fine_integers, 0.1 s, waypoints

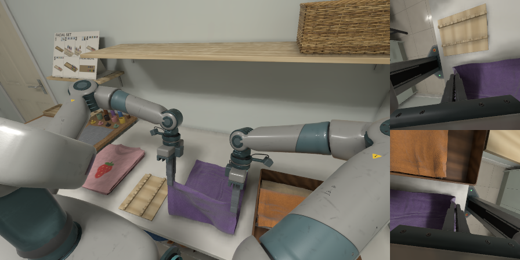R 416 -211 935, -33 0 -95, -95 0 33, 5. L 432 49 961, -29 0 -96, 96 0 -29, 3. Base. Camera 10 -264 1533, 76 34 -54, 37 -93 -7
41621,-21110,93451,20411,-20449,-3448,505,43156,4873,96115,-20634,-20624,3082,303,0,0,0

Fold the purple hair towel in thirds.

43889,-21152,92887,20010,-20068,-3981,251,45597,4870,95433,-20139,-20139,3874,60,-1,25,0
